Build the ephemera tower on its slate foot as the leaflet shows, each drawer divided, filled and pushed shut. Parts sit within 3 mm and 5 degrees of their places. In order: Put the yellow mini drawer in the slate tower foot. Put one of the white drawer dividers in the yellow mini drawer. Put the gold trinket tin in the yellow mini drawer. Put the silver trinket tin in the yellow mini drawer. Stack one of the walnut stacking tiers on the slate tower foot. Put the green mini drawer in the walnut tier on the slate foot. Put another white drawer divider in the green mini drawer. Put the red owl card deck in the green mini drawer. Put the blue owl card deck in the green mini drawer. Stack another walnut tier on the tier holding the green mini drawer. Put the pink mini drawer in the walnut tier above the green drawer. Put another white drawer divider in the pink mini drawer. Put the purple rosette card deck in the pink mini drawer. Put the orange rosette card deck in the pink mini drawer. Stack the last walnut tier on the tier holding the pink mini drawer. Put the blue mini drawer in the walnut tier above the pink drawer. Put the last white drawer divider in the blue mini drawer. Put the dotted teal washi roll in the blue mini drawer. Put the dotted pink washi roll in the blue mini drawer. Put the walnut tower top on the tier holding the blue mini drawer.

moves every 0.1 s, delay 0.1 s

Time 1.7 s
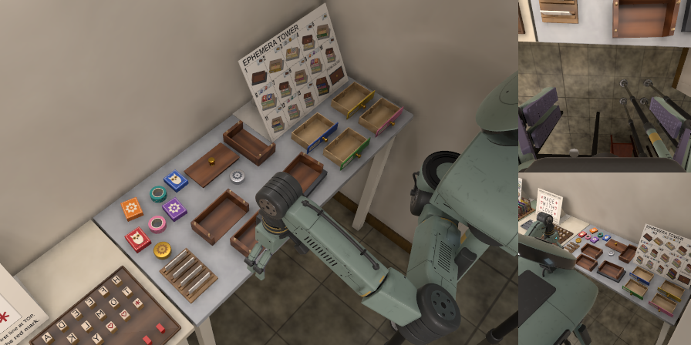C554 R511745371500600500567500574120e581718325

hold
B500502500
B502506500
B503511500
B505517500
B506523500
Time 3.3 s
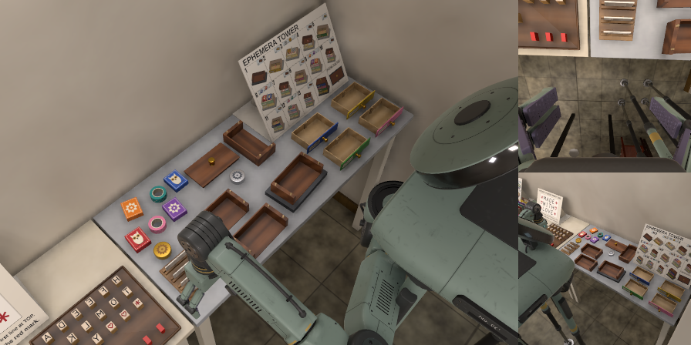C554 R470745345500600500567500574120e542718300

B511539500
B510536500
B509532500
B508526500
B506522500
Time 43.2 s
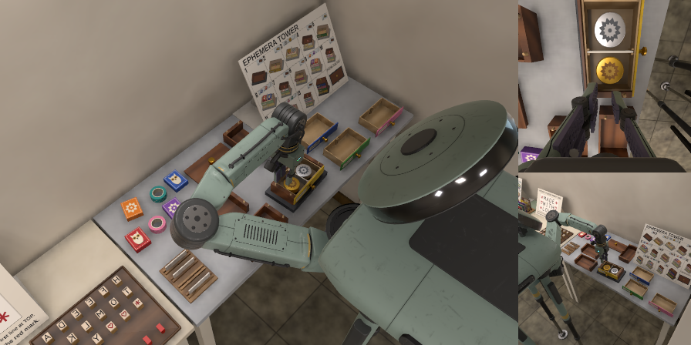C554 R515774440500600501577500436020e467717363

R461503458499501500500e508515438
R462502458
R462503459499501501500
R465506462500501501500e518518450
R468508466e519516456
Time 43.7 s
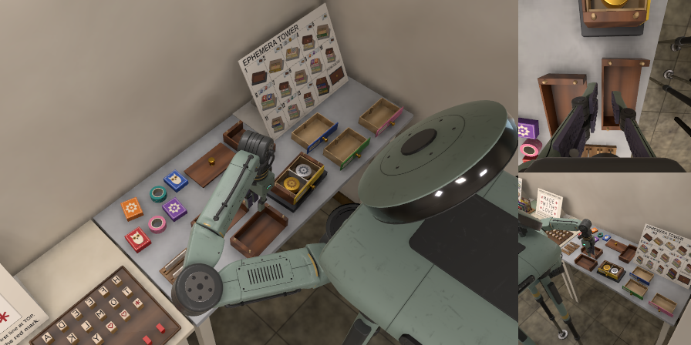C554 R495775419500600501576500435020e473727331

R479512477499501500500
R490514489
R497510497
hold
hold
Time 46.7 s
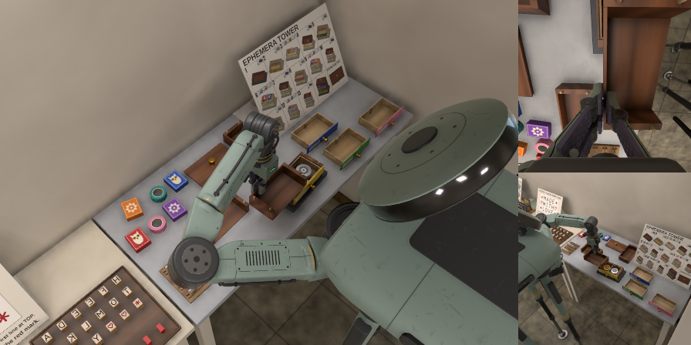C554 R508768440499600499577500436003e467716358

R528500544500499499500e499490556
R525502540e501493549
R521505534501499500500
R513508520
R506510509
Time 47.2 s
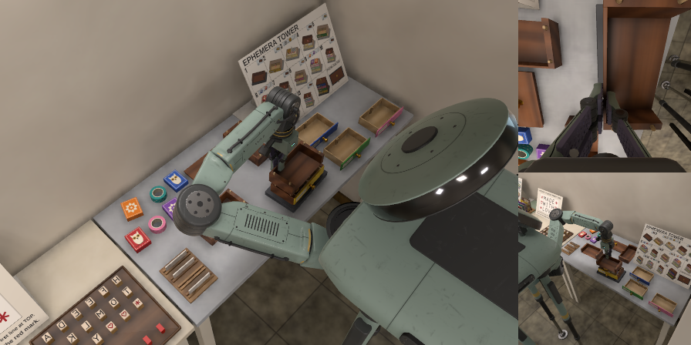C554 R518770456499600499578500437003e469712382

R501508502
R500503500500500499500
hold
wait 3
R500501500
R500502500
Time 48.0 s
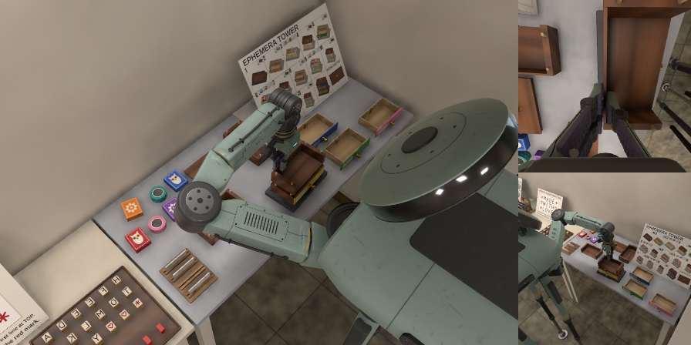C554 R519772457500600499578499437003e468714382

hold
hold
R500500500
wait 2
R500502500
R500504500
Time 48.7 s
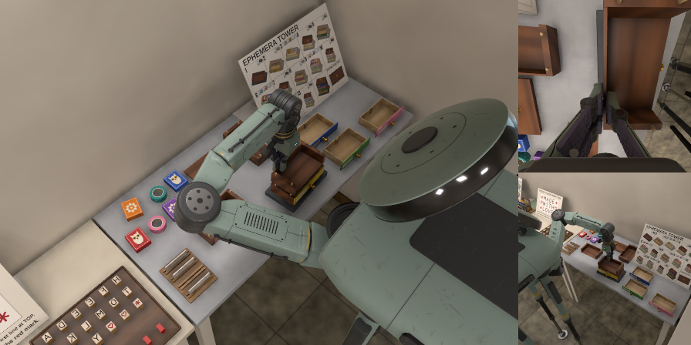C554 R519774457500600499578499437003e468714383

R500505500
R500505499500499500500
R500505499
R500505500
hold
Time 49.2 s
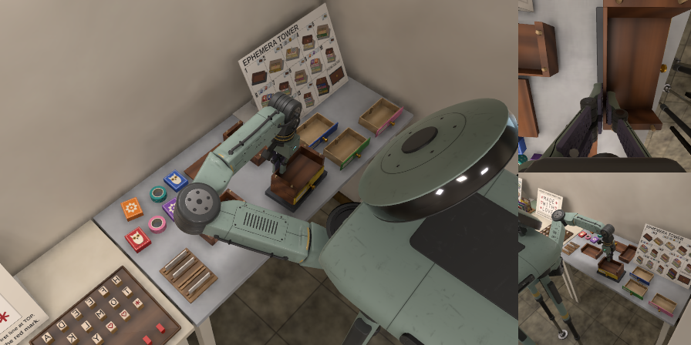C554 R519776457500600499578499438003e468715383

hold
R500500500
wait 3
R500500500500500500514
R500500500500500500510
hold
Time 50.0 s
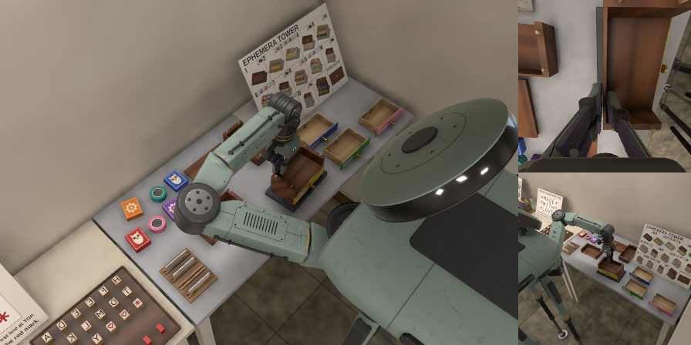C554 R519776457500600499578499438013e468715383

hold
R500498500
R500490500
R502482502500500500507
R510476505500501500500
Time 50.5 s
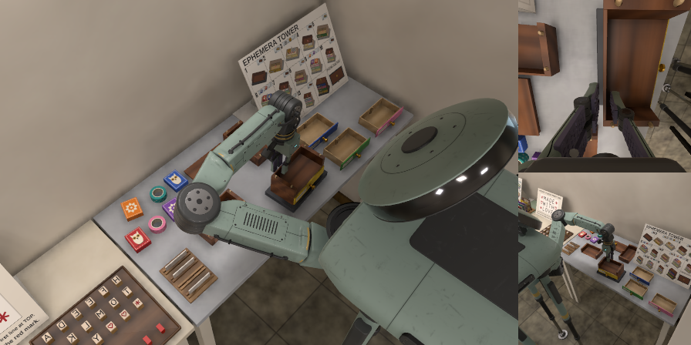C554 R519771457500600499578499438019e468714383

R520474509
R533482514500502500500e511484529
R543492518500503500500e515485538
R548499520500503500500e513501547
R547501520500502500500e514511550
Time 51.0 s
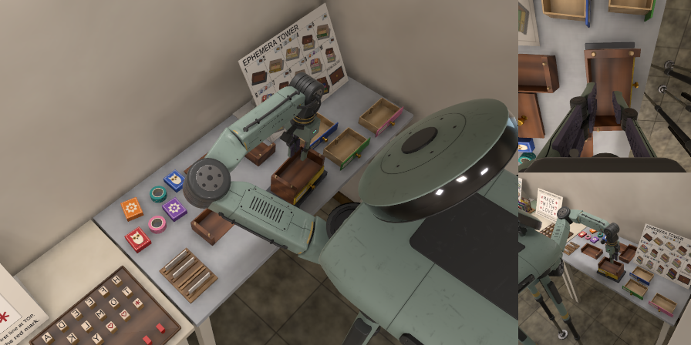C554 R539764465500600499576499435023e475708399

R548502521501502499500e519506549
R548502520501503500500e524498544
R548501520501503500500e528495542
R547503520501502500500e529497539
R545511519501502499500e529501537
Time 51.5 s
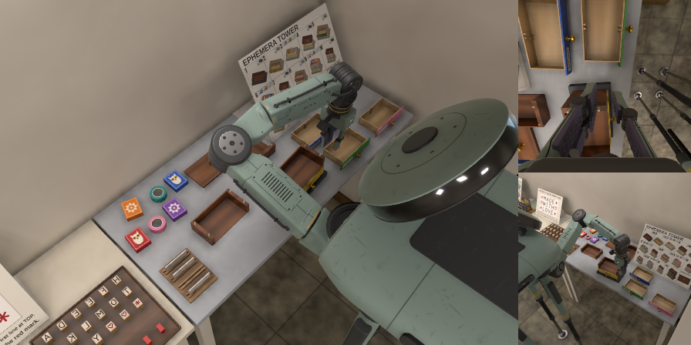C554 R565766475499600500573500431023e488709423

R541520517501503499500e527506534
R529530513e519512525
R518536508e510516517
R507530503e503513508
R501520501
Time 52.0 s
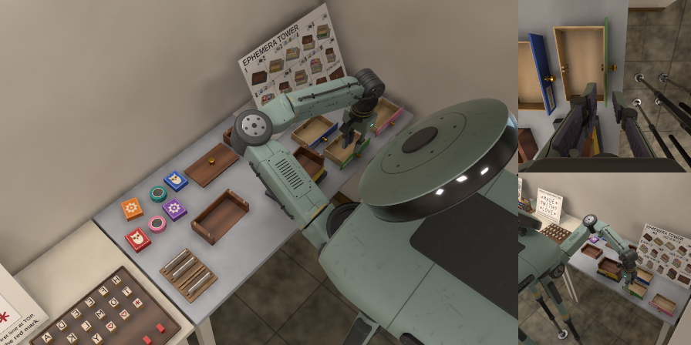C554 R576781480500600500571500430023e498714435

R499510500
R499504500500500500500
hold
R500500500
R500501500
R500507500
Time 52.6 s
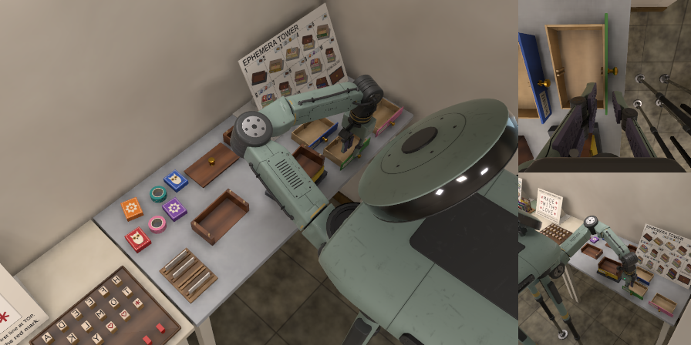C554 R576782480500600500571500430023e497715435

R501513500
R501516500500499500500
R501516500
R500516500
R500513500500500500477
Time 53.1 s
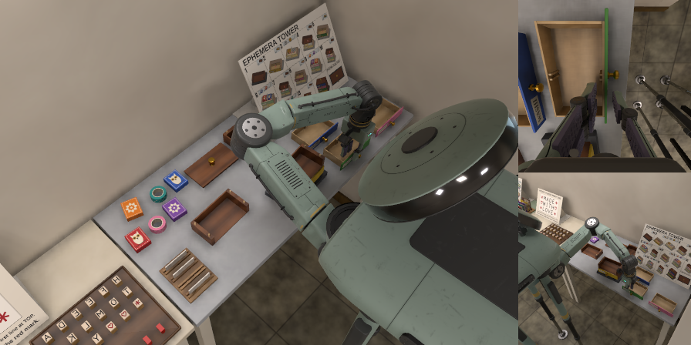C554 R576789480500600500572500430023e497720437

R500507500
R500503500
hold
hold
R499490500e499492497
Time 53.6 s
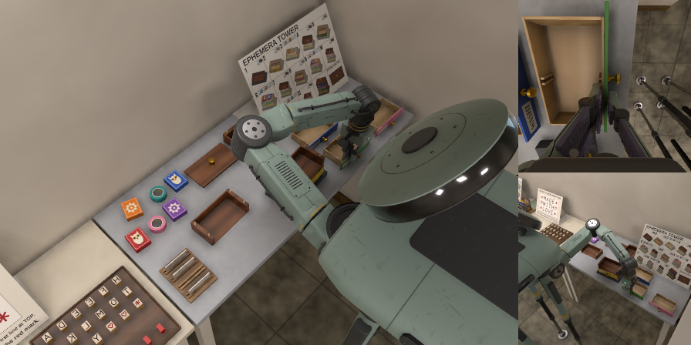C554 R576792480500600500572500430007e497721437

R499478499e498487495
R497463497e497481491
R494453493500500499500e494478486
R488449487500499499500e489476480
R482453481e485479475
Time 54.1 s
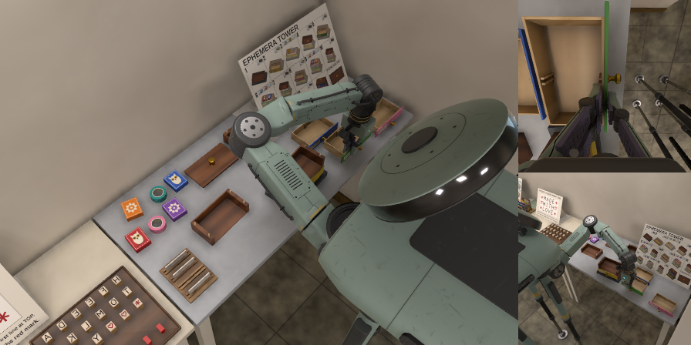C554 R574776478501600500572500431006e494711431

R476462473501498500500e476494471
R469473466501497499500e469509467
R465486462501497499500
R462493459500497499500
R461498457500497499500e469503443
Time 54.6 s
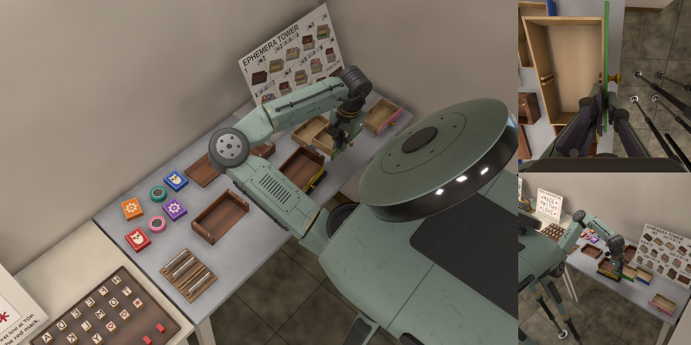C554 R559761462502600503575501434006e479713412

R462501459501497499500e473503439
R465503461501497499500e477509441
R471506467e482516451
R480510479500499500500
R490512490
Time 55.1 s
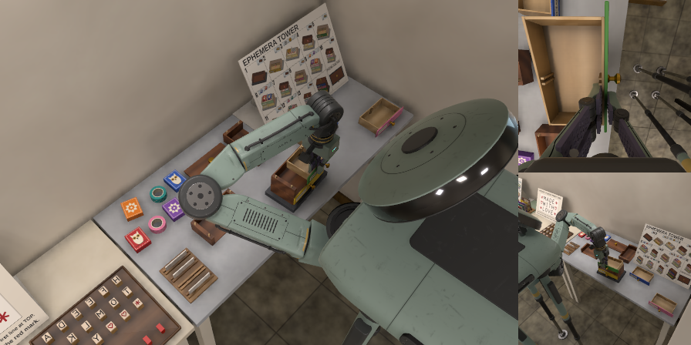C554 R540762442504600506578500437006e467718385

R497509497
hold
hold
hold
R500503500500499499500
R500506500
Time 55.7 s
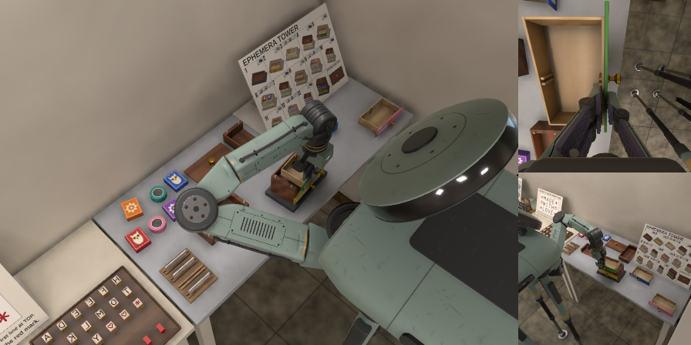C554 R540765442504600505578501437006e467720384

R500507500
R500507500
R500506499
R499505498
R499505498
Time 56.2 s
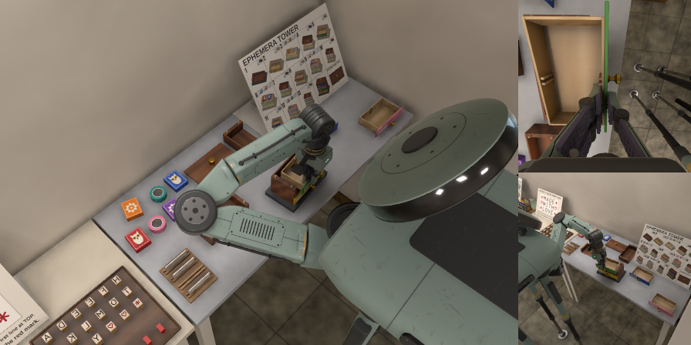C554 R539769441504600505579500438006e466722383

R499506499499500500500
R500509500498500501500
R501512501497500503500
R501513501497500503500
R500512502497500503500
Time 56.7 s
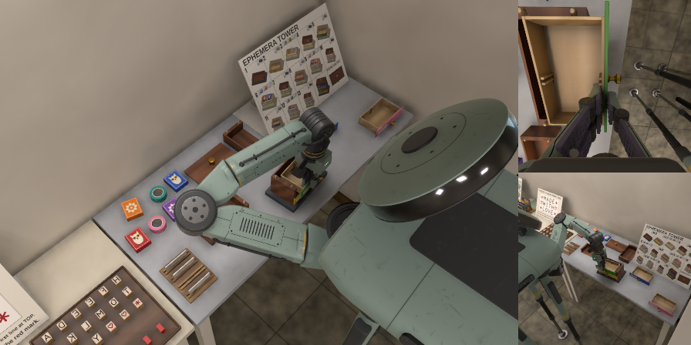C554 R540774441502600502578500438006e467722386

R496508504e501498505
R492504507499500501500e500499500
R490501507e499501497
R492501506e498503497
R495500504e498501498
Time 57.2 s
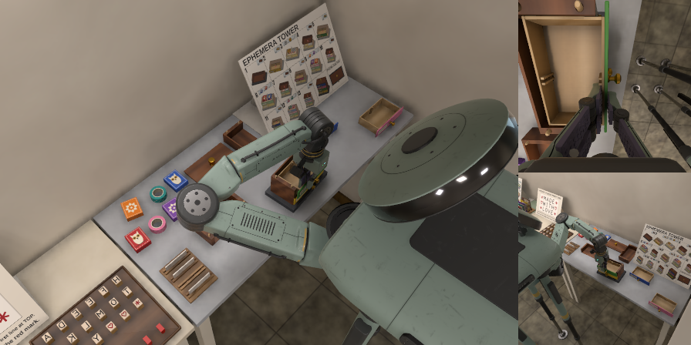C554 R536776444500600500578500438006e467723387

R498500502e500500500
Re499500499
hold
R500500500500500500515
R500500500500500500514
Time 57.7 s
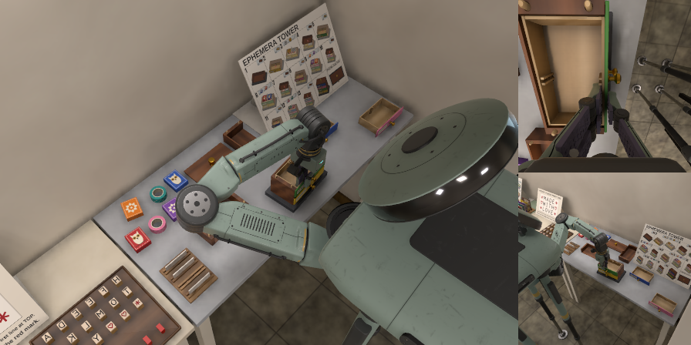C554 R536776445500600500578500438007e467723387

hold
hold
R500499500
R500491500
R499481499500500500496
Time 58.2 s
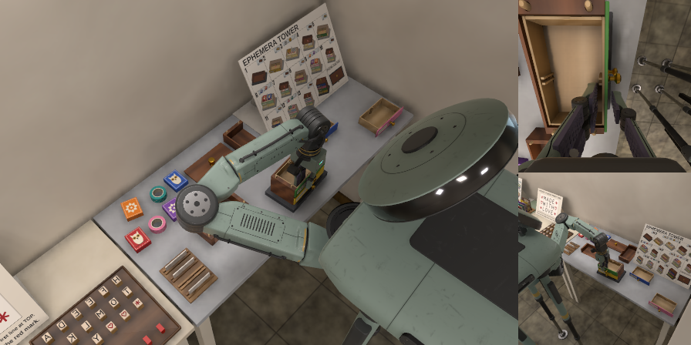C554 R536774445500600500578500438019e467722387

R495473494
R488471487
R477481477e496500462
R467492468500501500500e497500442
R462501462500502500500e500502430
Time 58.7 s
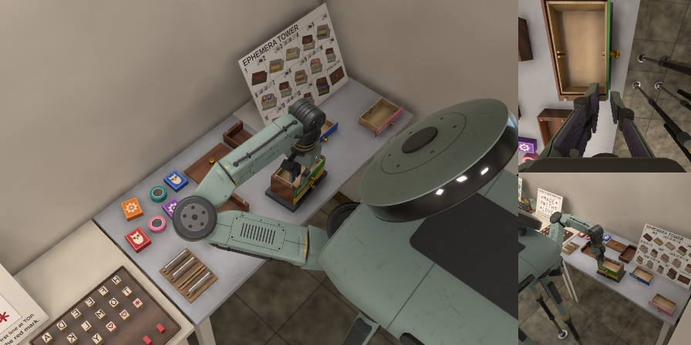C554 R526764436500600500578500437016e466720371

R463504462e507500429
R463507462499502500500e513502430
R463508462e516509434
R463508462e522506436
R463508463500501500500e527505440
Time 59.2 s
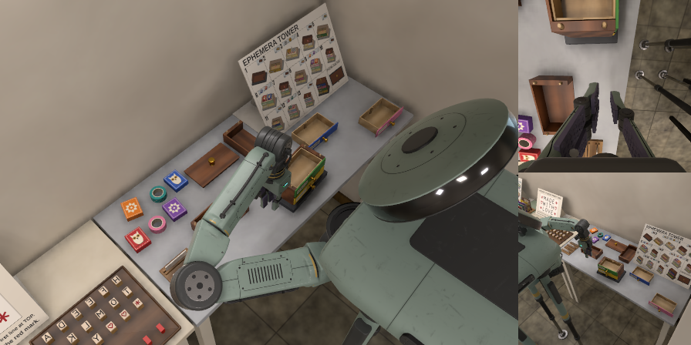C554 R504768414501600500576500435016e472723334

R464508463500502501500e532500443
R463509463499502501500e531506452
R463508462e533503455
R462508463500501500500e535501460
R463508463500502501500e532505467
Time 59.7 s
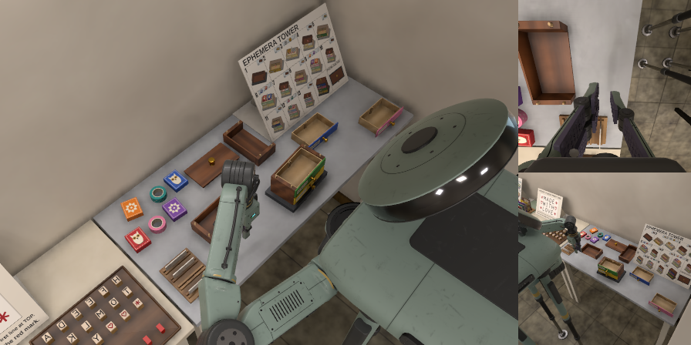C554 R487772397501600500574500433016e489725308

R463508463e526514473
R464508463500501501500e526505477
R464509463499501500500e526495481
R466511466499502501500e520499486
R470513471e514509489
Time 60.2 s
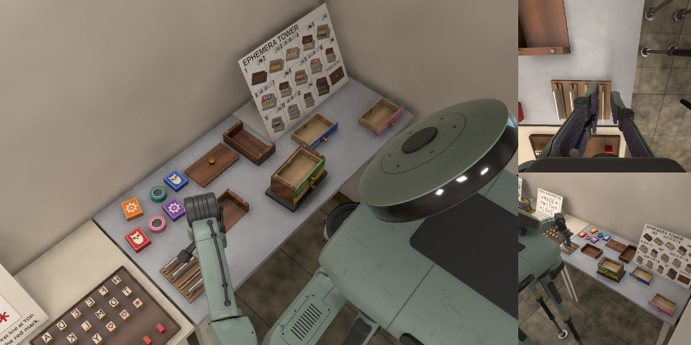C554 R468777378501600500572500431016e502728296

R482515482e507510494
R492515492500500500500e503508497
R497509499
hold
hold
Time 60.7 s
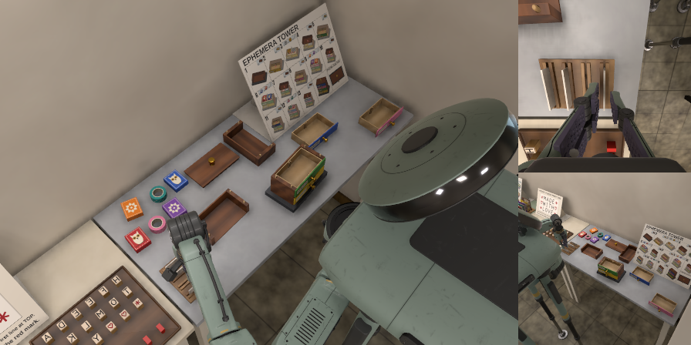C554 R462782373500600500572500431016e504732294

hold
R500508500
R500517500500501501500
R500520500
R500516500500500500484
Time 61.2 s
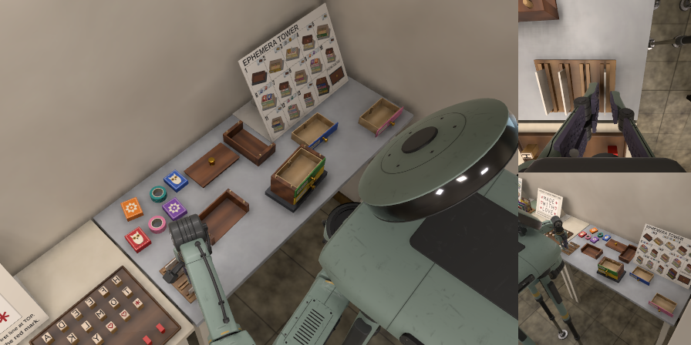C554 R462789373500600500571500430016e505735293

R500510500
hold
hold
hold
R501490500
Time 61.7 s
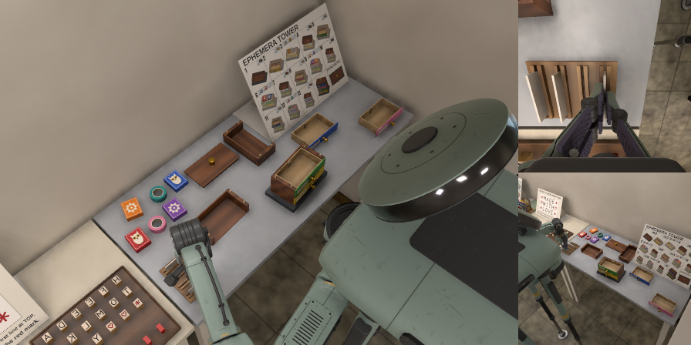C554 R462790373500600500572500430002e504736293

R502479503499501500500e498485502
R510471512499506501500
R520470524499512501500
R528475533499517500500
R532481540499520500500e474485521
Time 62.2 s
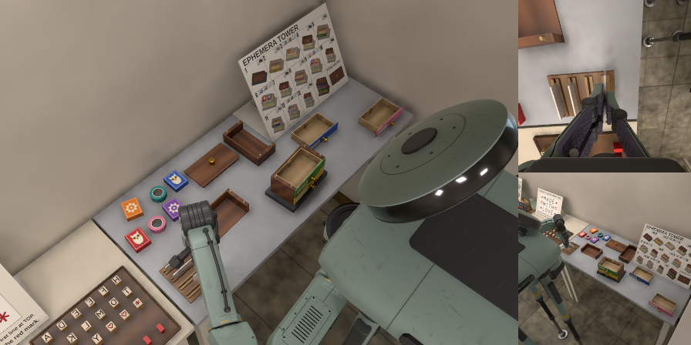C554 R470777382498600499560500420002e500729298

R533486542500521500500e472485525
R534488542500521501500e471486529
R534489542500521501500e469487534
R535488543500522501500e468485540
R534488542500521500500e470485544
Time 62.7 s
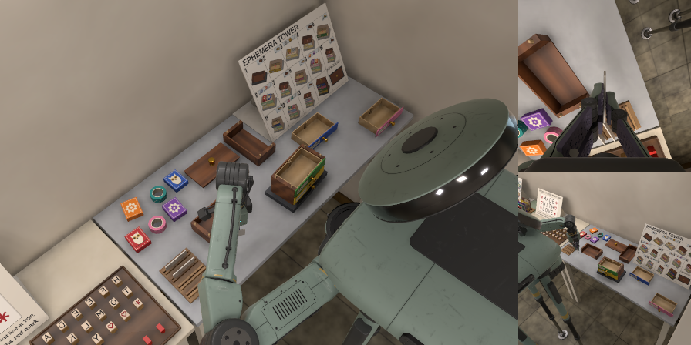C554 R490769406495600499522500402002e484720315

R535488542500521500500e471484549
R534488542500521501500e474484552
R535488543501521501500e477483557
R534488543501521501500e482484559
R534489543501521501500e486485561
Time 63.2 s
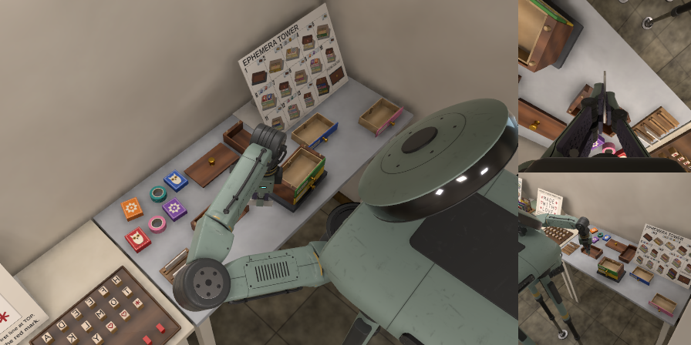C554 R508763428492600501484500401002e472711344

R535491544501522501500e490486563
R535494543501521500500e495488562
R535496543501521500500e499491562
R534499543501521501500e500503565
R530505539501519501500e499516561
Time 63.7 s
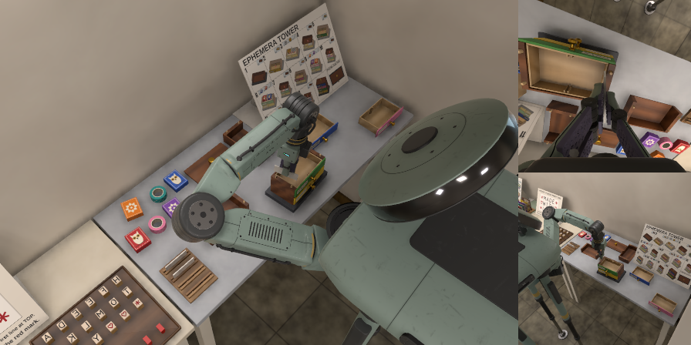C554 R525761447492600504451499413002e470706378

R526510533501516501500
R515513519501510500500
R506513507
R501509502
R499504500501500500500
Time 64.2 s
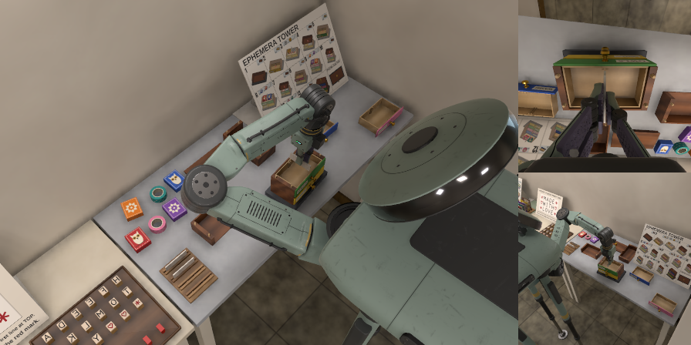C554 R533766457492600506438500422002e471711392

hold
hold
R500500500
R500501500
R500503500
R499504500
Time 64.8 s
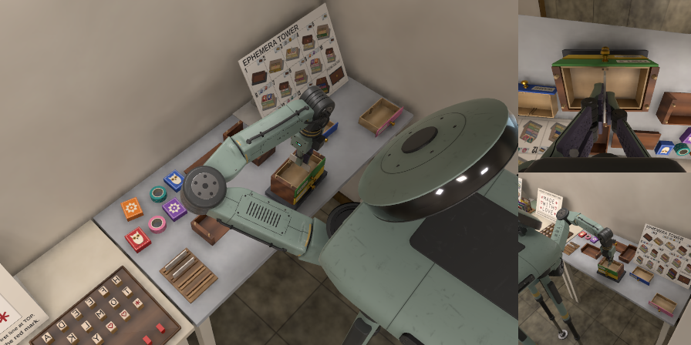C554 R533767457492599507438500422002e471712392

R500504500
R501503499
R502503498
R501504499
R500505500
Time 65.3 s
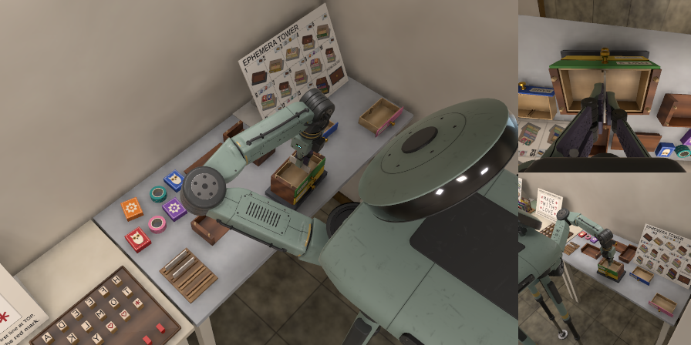C554 R533769456492599507438500422002e471712392

R500506501498500498500
R499506501497500496500
R498505501496500496500
R498505501496500496500
R499506501497500497500
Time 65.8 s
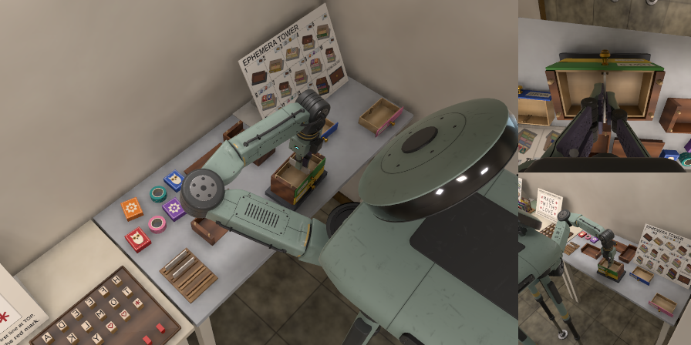C554 R533772457497600501437499422002e470716393

R499506501498500497500
R499505500
R499505500e499500498
R500505500
R500504500
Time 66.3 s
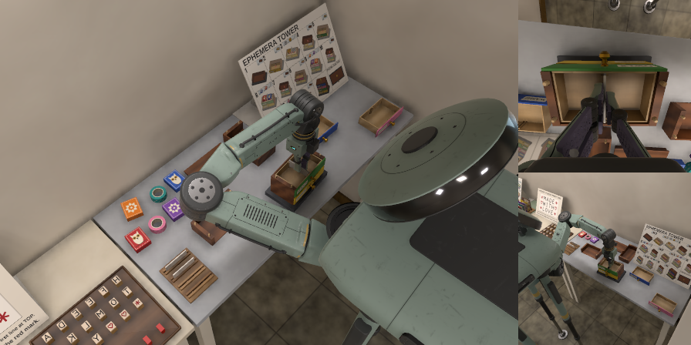C554 R532774457500600499437499422002e469718393

R500503500
R500502500
hold
hold
R500500500500500500514
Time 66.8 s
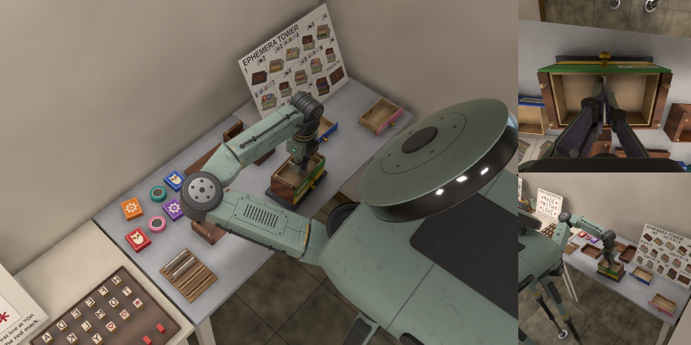C554 R532776457500600499438500422002e469718393

R500500500500500500509
hold
hold
hold
R500494500
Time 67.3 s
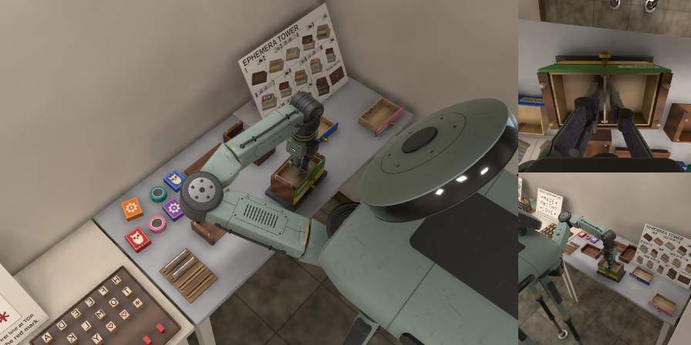C554 R532776457500600500438500422015e469718393

R500485500500500500540
R493477497500498500540
R483474493500494500540e499489481
R470480487500490500540e496492467
R460492482500486500540e493500457
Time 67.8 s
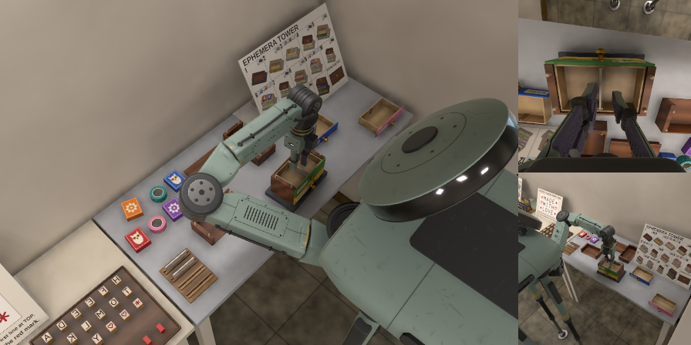C554 R528766455500600500442500419030e468715385

R452500479500484500540e493506452
R451504479500484500500e496508453
R452505479500483500500e499508455
R453505479500483500500e501507459
R452506478499483500500e503507461
